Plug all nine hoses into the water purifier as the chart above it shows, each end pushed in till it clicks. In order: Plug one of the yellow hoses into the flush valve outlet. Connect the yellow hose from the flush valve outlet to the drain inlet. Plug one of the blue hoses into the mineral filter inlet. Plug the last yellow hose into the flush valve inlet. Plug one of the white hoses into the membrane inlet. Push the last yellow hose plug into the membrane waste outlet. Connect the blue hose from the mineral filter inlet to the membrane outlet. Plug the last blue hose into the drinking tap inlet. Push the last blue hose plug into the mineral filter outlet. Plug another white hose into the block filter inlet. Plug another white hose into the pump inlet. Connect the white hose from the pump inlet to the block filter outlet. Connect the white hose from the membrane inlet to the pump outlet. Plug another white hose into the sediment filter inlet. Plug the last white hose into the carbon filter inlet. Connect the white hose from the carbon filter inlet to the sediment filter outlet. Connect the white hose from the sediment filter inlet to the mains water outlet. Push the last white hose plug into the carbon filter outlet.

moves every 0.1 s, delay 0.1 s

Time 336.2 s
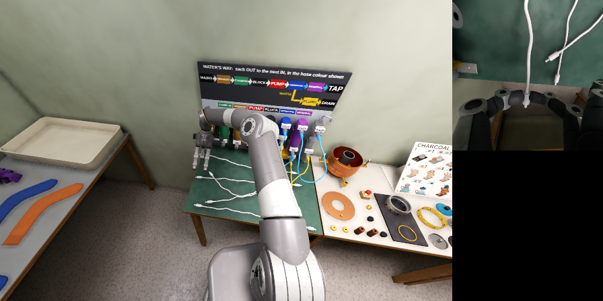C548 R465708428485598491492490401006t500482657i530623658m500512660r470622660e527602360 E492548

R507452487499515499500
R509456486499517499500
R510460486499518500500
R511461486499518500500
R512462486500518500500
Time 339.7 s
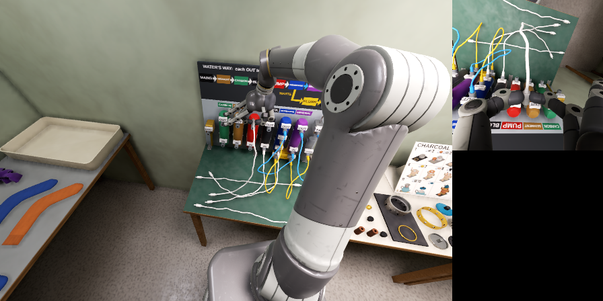C548 R532633407489599514401489504006t500482657i530623658m500512660r470622660e549534304 E492548

R541531501500513499500
R539534501500513500500
R534537500500513500500
R517542500501511499500
R496545499501508499500
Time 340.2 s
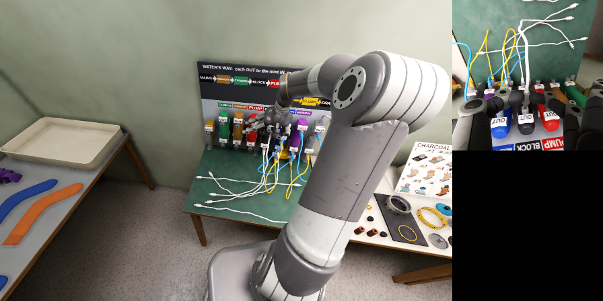C548 R553652407493599515405489528006t500482657i530623658m500512660r470622660e555537308 E492548

R478544499
R467540499500501500500
R464539500
R465539503501499500500
R470541508501497500500
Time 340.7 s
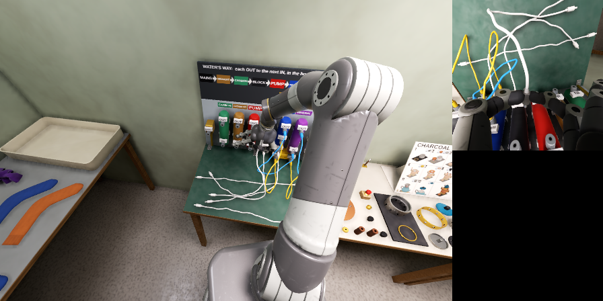C548 R539675407494599516406489533006t500482657i530623658m500512660r470622660e553543319 E492548

R477543514501495501500
R485544521501493502500
R493543527501492503500
R501541530500492504500
R508538530499492504500
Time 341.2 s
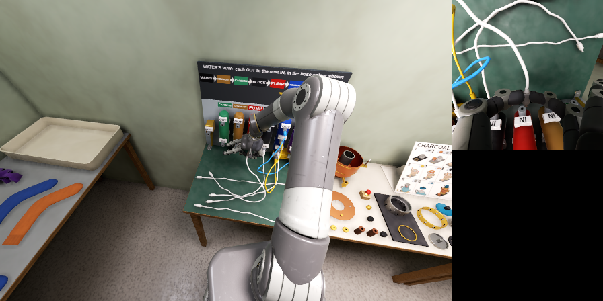C548 R530699418490598515404486523006t500482657i530623658m500512660r470622660e553559337 E492548

R511527524499495503500
R511514516500498502500
R507505509
R504502504
hold
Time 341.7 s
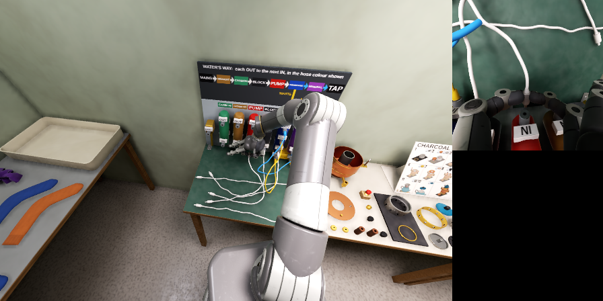C548 R534710427485598512403483517006t500482657i530623658m500512660r470622660e560576347 E492548

hold
R500500500
hold
hold
hold
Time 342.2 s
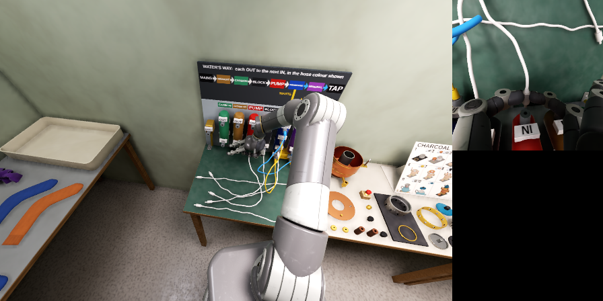C548 R534710428485598513403483517006t500482657i530623658m500512660r470622660e561576347 E492548

hold
hold
R501498503
R502496506501499501500
R502497507
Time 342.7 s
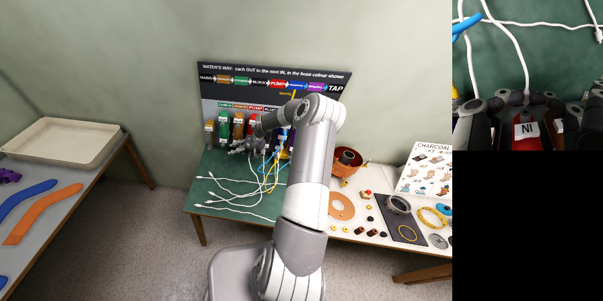C548 R535709429485598513403483516006t500482657i530623658m500512660r470622660e561576347 E492548

R502500507500500500500
R500502506
R499502504
R500501503
R501501503
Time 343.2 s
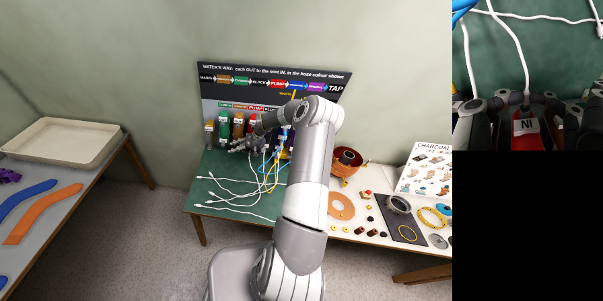C548 R535710432484598513403482516006t500482657i530623658m500512660r470622660e561578348 E492548

R501501502
R500500502
hold
hold
hold
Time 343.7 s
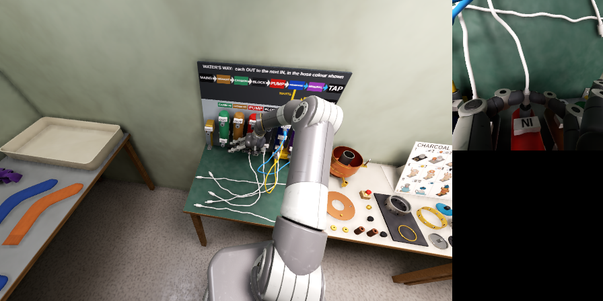C548 R535710433484598513403482516006t500482657i530623658m500512660r470622660e561579349 E492548

hold
R501500501
R501500502
R501499504
R501498505
R502499506
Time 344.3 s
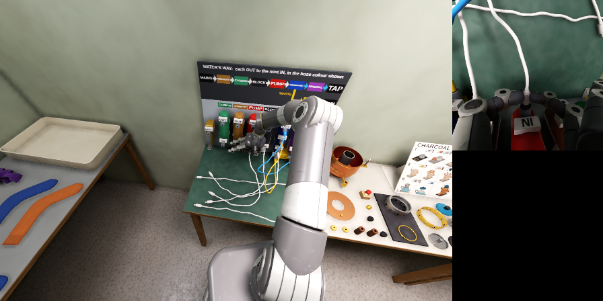C548 R535710433484598513403482516006t500482657i530623658m500512660r470622660e561580349 E492548

R502499507
hold
hold
R501499502t500507497i500503497m500488494r500504497
R500500499501500500500t500502499i500501499m500496498r500501499
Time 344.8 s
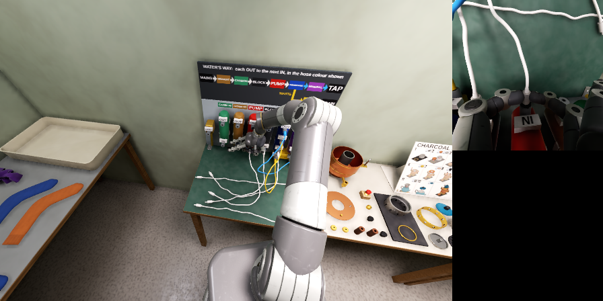C548 R536710434484598513403482516006t500482657i530623658m500512660r470622660e561581350 E492548

R500502496506501499500t500499500i500501500m500501500r500499501
R499505494510503498500t500498500m500502500
R498506491512503497500t500497499i500501499m500502499
R498506491512502497500t500496499m500503499
R498503495508501499500t500494500i500501499m500507499r500501499
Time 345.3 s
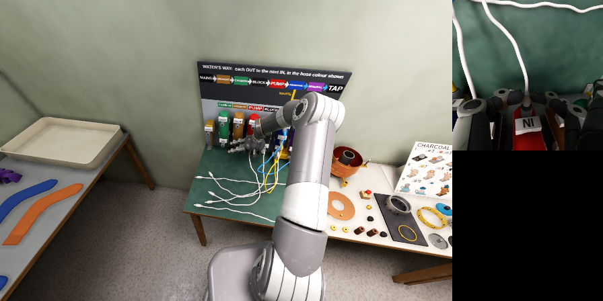C548 R535711432487596526403483517012t500480658i530623658m500515661r470622660e559574347 E492548

R500501498503501500500t500496501r500502498
Rt500499501m500504500r500503497
Rt500501500
Rr500504496
Rt500501500r500505496
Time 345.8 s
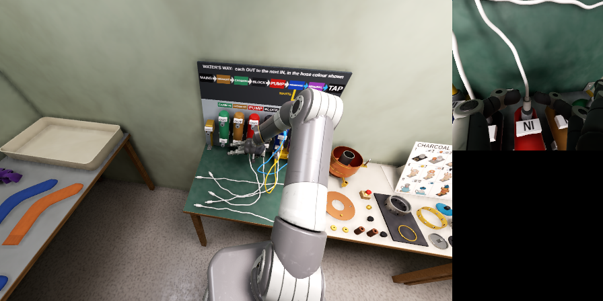C548 R535712431489594533403482517022t500476658i530624657m500521660r470621660e556572346 E492548

Rt500505500m500495500r500503497
Rr500503497
Rm500495500
Rt500503500m500495500
Rt500503500m500496500
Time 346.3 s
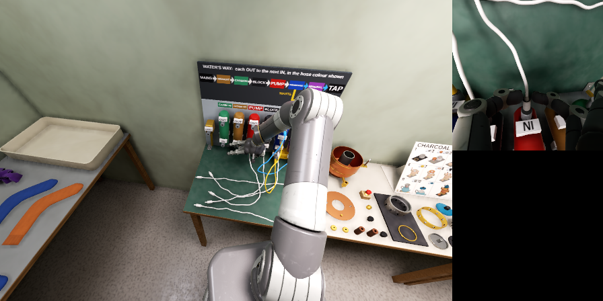C548 R535712431489594533403483517013t500480657i530624657m500517660r470624657e556572346 E492548

Rt500503500m500497500
Rt500504500
Rt500502498i500499501m500495497r500499501
Rt500506496i500494505m500488493r500493506
Rt500505496i500493506
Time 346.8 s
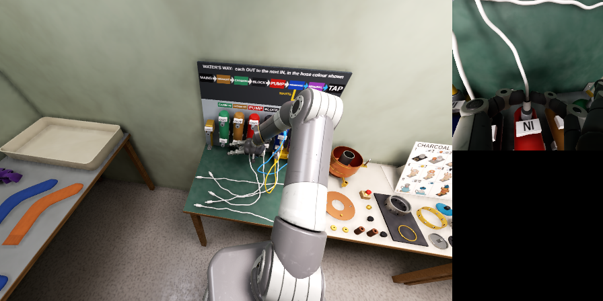C548 R535712431489594533403483517006t500483658i530624658m500512659r470624657e556572346 E492548

R500499501t500505497i500492506m500490495r500492506
R501498503t500505498i500492506m500492496r500492506
R501497506t500504498i500492506m500493497r500492506
R502497509t500505498i500492505m500492497r500492505
R504497512i500492505m500491496r500492505
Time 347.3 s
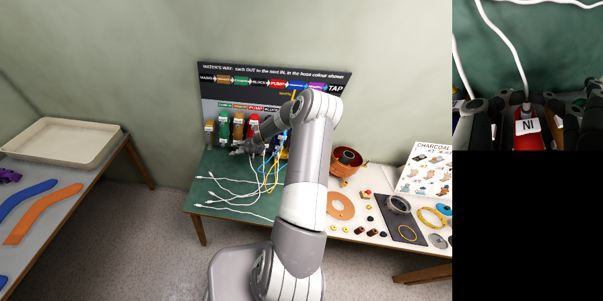C548 R535712432489594533403483517003t500484657i530612667m500511659r470612667e557572346 E492548

R505496515i500492505r500492505
R505495517t500506497i500492505m500490495r500492505
R506495517i500492504r500492505
R506494519i500494503r500494503
Ri500495502
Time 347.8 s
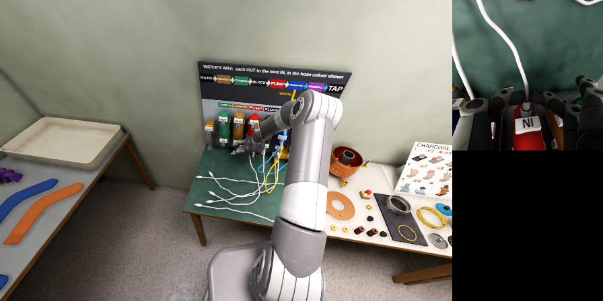C548 R536712434489594532403482517003t500484657i530599674m500511659r470602673e558574348 E492548

R505496513i500496502r500496502
R503498505
R501499499r500495502
R500500496
R500500496t500506498m500491496
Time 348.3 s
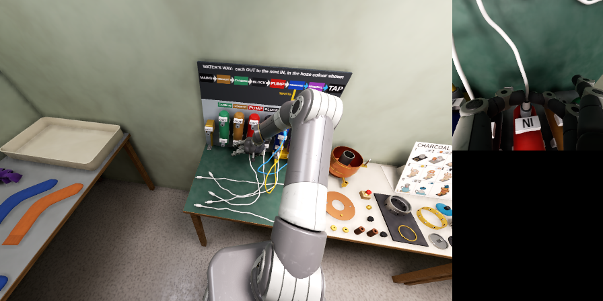C548 R535712432489593534403482517003t500484657i530595677m500510659r470601673e557572346 E492548

R501500496r500494503
Rt500505498m500492496
R500501497t500504498m500493497
Rt500503499m500495498
Ri500504498m500496498r500498501
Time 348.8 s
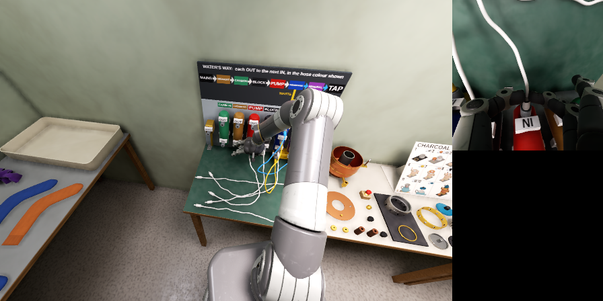C548 R535711432489594534403482517003t500484658i530594677m500510660r470600674e556572346 E492548

R501501496t500502499i500508496m500497498r500502499
Rt500501499i500509495m500498499r500504498
Rt500497499i500515491m500503499r500512493
Rt500493500i500516490m500509500r500516489
Rt500492500i500516489m500511500r500516489
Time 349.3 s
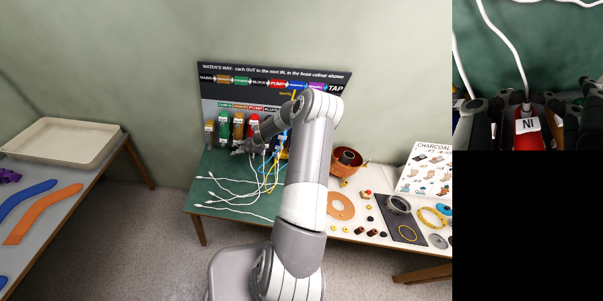C548 R535712431489594533403482517006t500483658i530608669m500512660r470608669e557572346 E492548

R500500500i500513490r500513490
Ri500509493
Rr500503497
Rr500503497
R500494496500499500500
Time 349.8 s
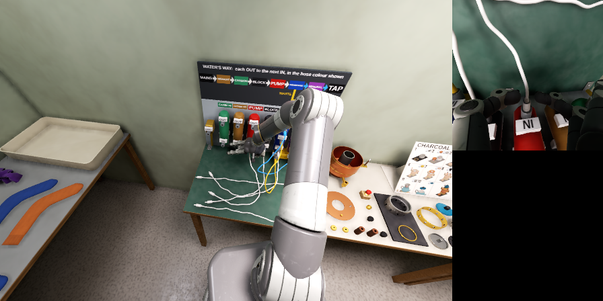C548 R535712431489594533403483517023t500476657i530625657m500522660r470622660e556572346 E492548

R499483488500497500500
R496479480499493500500
R489483473498487499500
R482490471498483499500
R477495472498482499500
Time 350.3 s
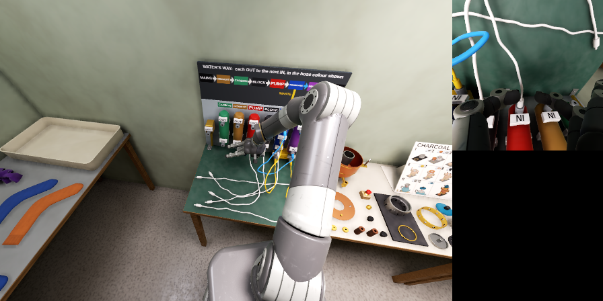C548 R531704422485594530401484502024t500475658i530625657m500522660r470622659e559565340 E492548

R475500473497481499500
R472505474497481499500
R470508474498481499500
R469509474498481499500
R469510474498482498500
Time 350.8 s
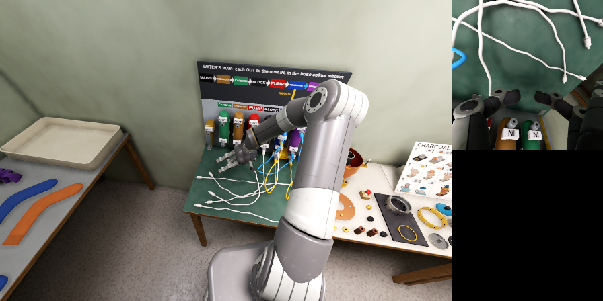C548 R518705408479596521405486471024t500475658i530625657m500522660r470622659e561563337 E492548

R468511475498482498500
R468512475498482498500
R469512474498482498500
R468511474499481499500
R468511474499481499500
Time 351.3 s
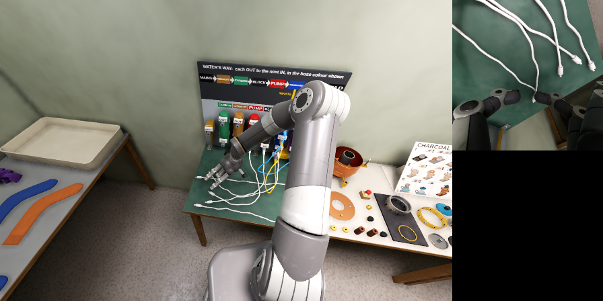C548 R499712392477597509423488437024t500475658i530625657m500522660r470622659e555565342 E492548

R469512474499482498500
R469512474499482497500
R474510478499484498500
R482507485500489499500
R490504492500494499500
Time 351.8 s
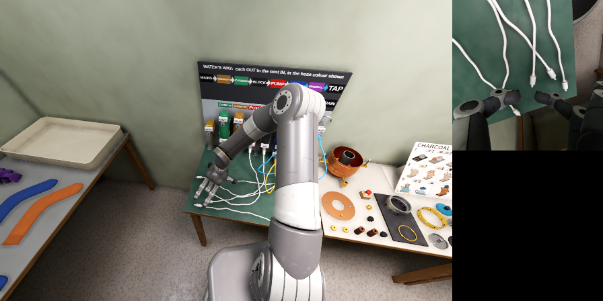C548 R484718379480598500447489416024t500475658i530625657m500522660r470622659e545569346 E492548

R494501496500497500500
hold
R500500499
hold
hold
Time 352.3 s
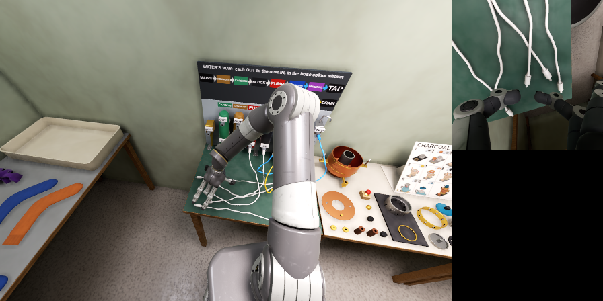C548 R481719377480598500450490414024t500475658i530625657m500522660r470622659e542569347 E492548

hold
hold
R501510498500502500500
R501520496500504500500
R501524496500504500500
R502523497
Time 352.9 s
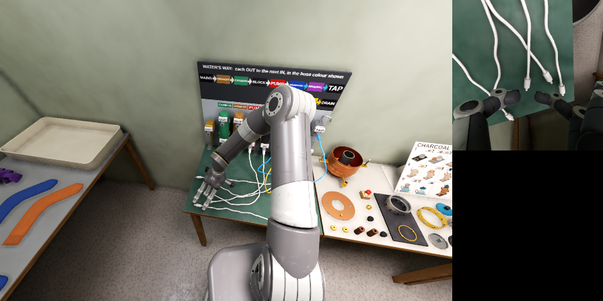C548 R481723376480598500448489415024t500475658i530625657m500522660r470622659e539571348 E492548

R501520498500501500500
R500517499
R500513500
R501510500
R500506499
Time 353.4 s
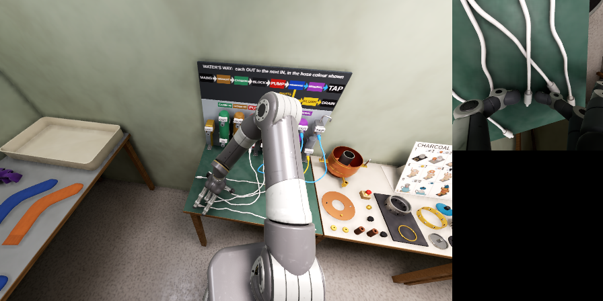C548 R482733375480598501446489417023t500476657i530625657m500522660r470622659e535578352 E492548

R500505499
Rt500498503
hold
R500505498t500497504
hold
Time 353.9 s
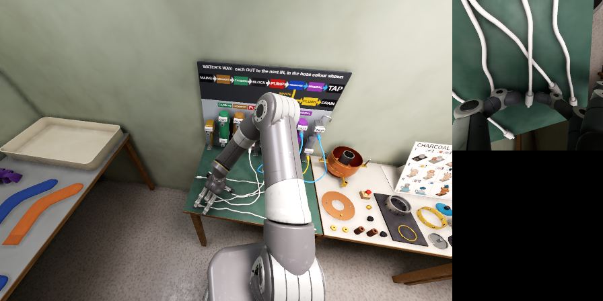C548 R482734376480598501446490417022t500477655i530625657m500522660r470622659e534578352 E492548

Rt500501504m500496500r500503497
Rt500502502m500495500
Rt500502502m500495500
Rt500502502m500495500r500503497
Rm500495500
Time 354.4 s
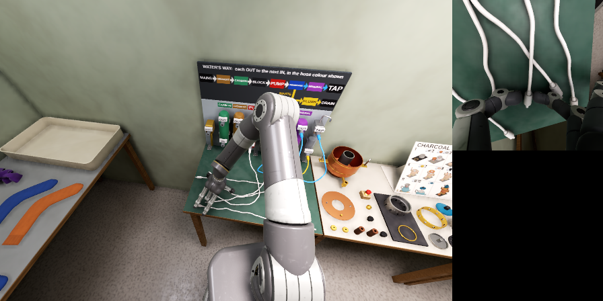C548 R482734376480598502446490416016t500479656i530625657m500518660r470621660e533578352 E492548

Rt500502502m500495500
Rt500502502m500501500
Rt500504499i500498502m500489494r500502498
Rt500511495i500495505m500478486r500499501
Rt500516491i500491507m500470478r500495504
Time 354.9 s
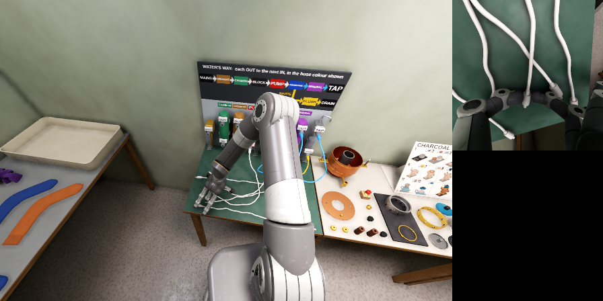C548 R482734376480598502446490416010t500481655i530624657m500515660r470621661e533578352 E492548

R499503498i500491507m500472480r500493505
R499500498t500517491i500492506m500471480r500492506
R499495498i500492505m500471481r500492505
R500489499i500492505r500492505
R501484500t500515492i500492505m500475484r500492505
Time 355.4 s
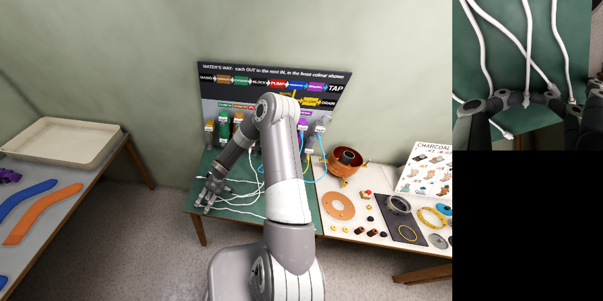C548 R482733375480598501446490416007t500482655i530612667m500512659r470611668e534578352 E492548

R500485499t500512495i500492505m500480488r500492505
R500489500t500509496i500492505m500485491r500492505
Rt500508497i500491504m500487493
R500499500t500508496i500494503r500498501
Rr500501499
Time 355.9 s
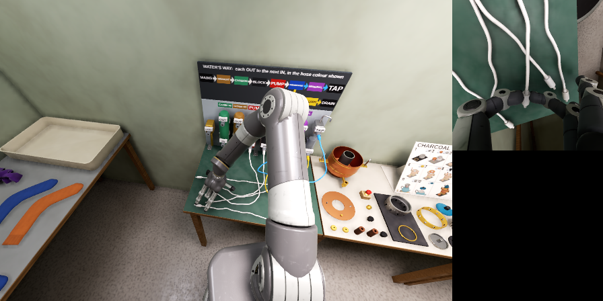C548 R482727375480598501446489417007t500481657i530599675m500512660r470599675e537573350 E492548

Ri500497501
Ri500508495r500508495
Ri500519489r500517489
Ri500519489r500518488
Ri500518487r500518487
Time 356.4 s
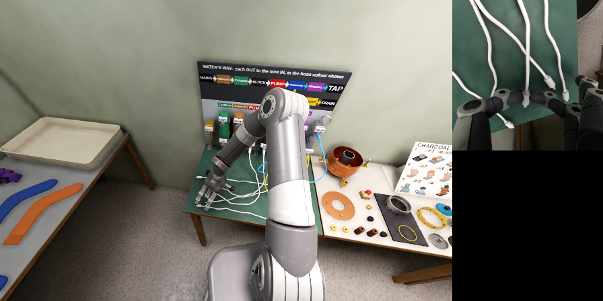C548 R482727375480598501446489417008t500481657i530604672m500512660r470607670e537573350 E492548

Ri500515488r500512490
hold
hold
hold
hold
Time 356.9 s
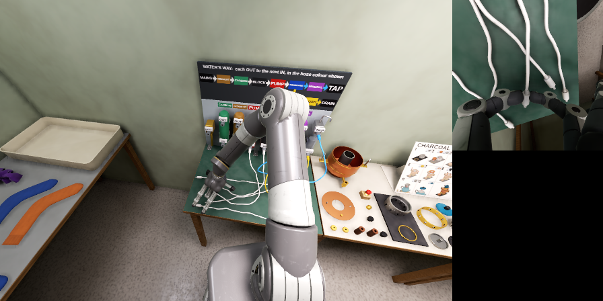C548 R482727375480598501446489417008t500481657i530626656m500512660r470626656e538573350 E492548

hold
R506490504500503500500
R514479510500507500500
R522470514499510500500
R527466516498512500500
R530465519499514500500
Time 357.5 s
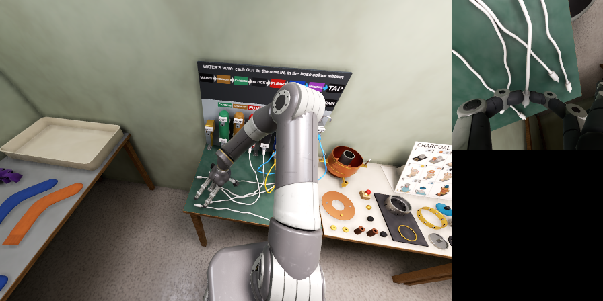C548 R489717380480598502436489424008t500481657i530626656m500512660r470626656e544568346 E492548

R531466520499515501500
R532468520499515501500
R533470521499515500500
R533471521499516500500
R533471522499516501500
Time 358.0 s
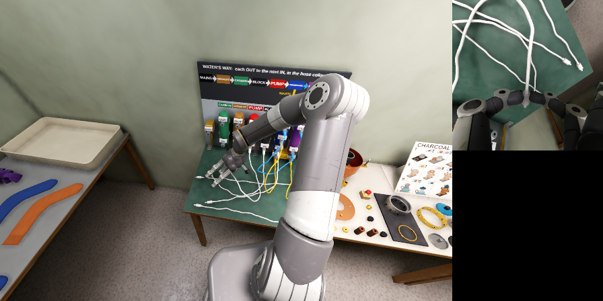C548 R506699391480598507417487445008t500481657i530626656m500512660r470626656e558558335 E492548

R534471522499516501500
R534472522499516501500
R534472522499516501500
R535473521499516500500
R535473521500516500500
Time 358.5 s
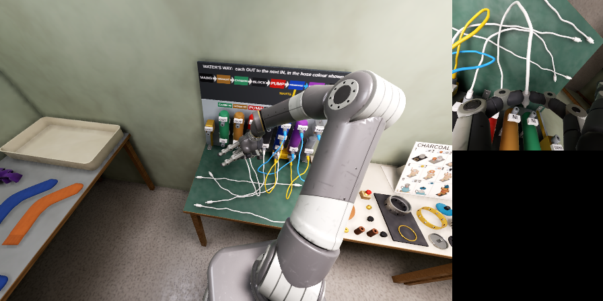C548 R525683403481598511405485473008t500481657i530626656m500512660r470626656e566552326 E492548

R535473521500516501500
R537474521499516501500
R538476521499516501500
R540481521500515500500
R538487520500514500500
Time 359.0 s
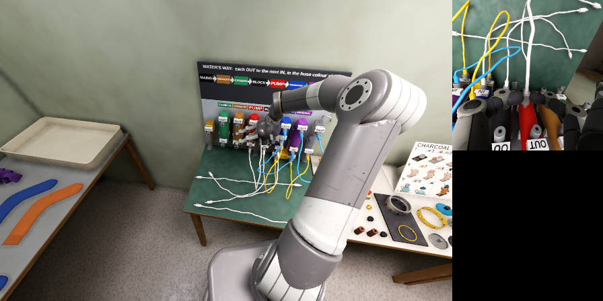C548 R543670414483597515401483501008t500481657i530626656m500512660r470626656e568550321 E492548

R525495519500509501500
R511502516500503500500
R503504511
R500502506
R501500502
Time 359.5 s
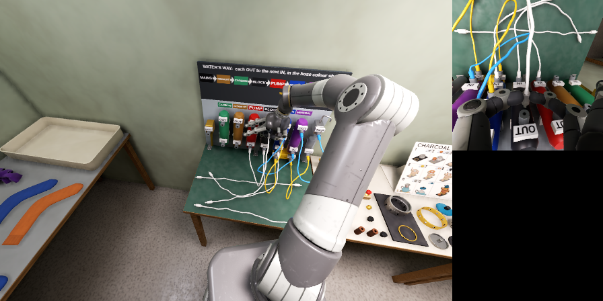C548 R555668423485597517403482514008t500481657i530626656m500512660r470626656e571554324 E492548

hold
hold
hold
hold
hold
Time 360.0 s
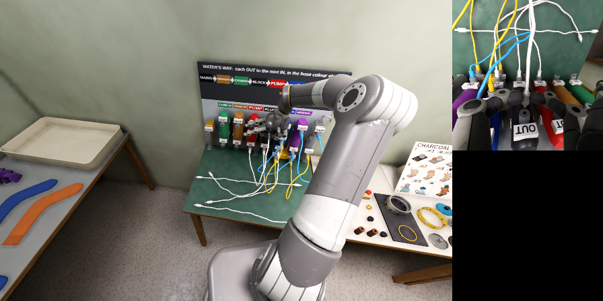C548 R555668424485597517403483514008t500481657i530626656m500512660r470626656e571554325 E492548

hold
R501498504501500500500
R502497508502501500500
R501498508
R501500506
R501501505
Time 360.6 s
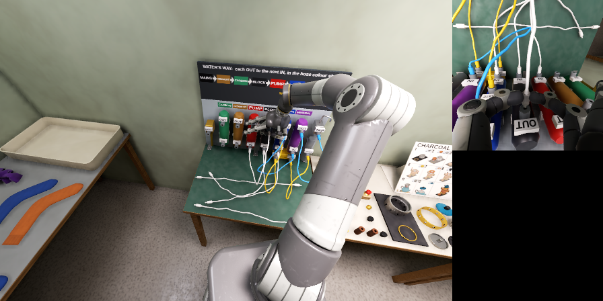C548 R556667427485597519403482515008t500481657i530626656m500512660r470626656e571555325 E492548

R500502504
R500502503
R500501503
R500500503
R500500503
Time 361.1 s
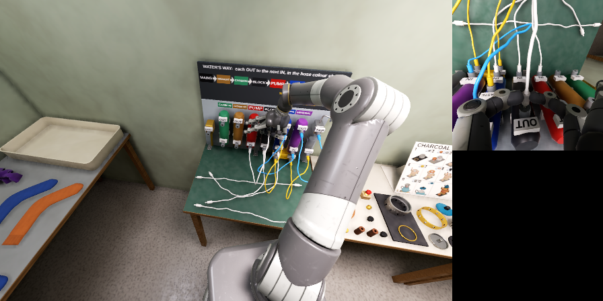C548 R556668429485597519403482515008t500481657i530626656m500512660r470626656e571556327 E492548

hold
hold
hold
hold
R501499501
R501499502
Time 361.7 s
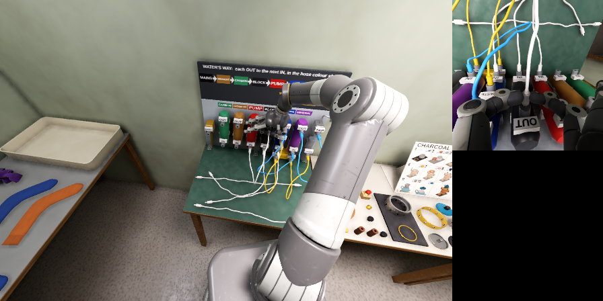C548 R556668429485597519403482515008t500481657i530626656m500512660r470626656e571557328 E492548

R501500503
R501500505
R501500506
R502499507
hold
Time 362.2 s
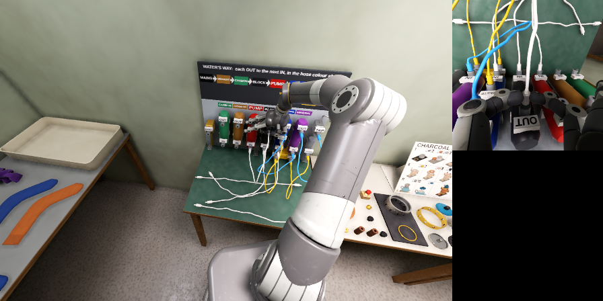C548 R556668430485597519403482515008t500481657i530626656m500512660r470626656e571557329 E492548

hold
hold
R500500502t500504498m500493497
R500500500t500500501m500499500
R500502497504501499500t500498500m500501500
